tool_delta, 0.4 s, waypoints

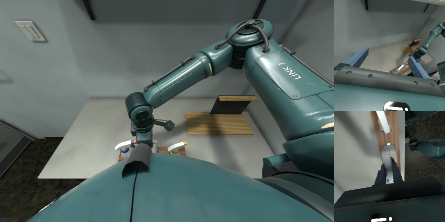R -75 426 201, 0 100 0, 10 0 -99, 17. L -452 37 153, 49 42 76, 83 2 -55, 110. Base. Head -11 50. Camera 657, 0 76 65, 100 0 0

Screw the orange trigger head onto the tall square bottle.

R500501505500499599483 L500499500 B500500500
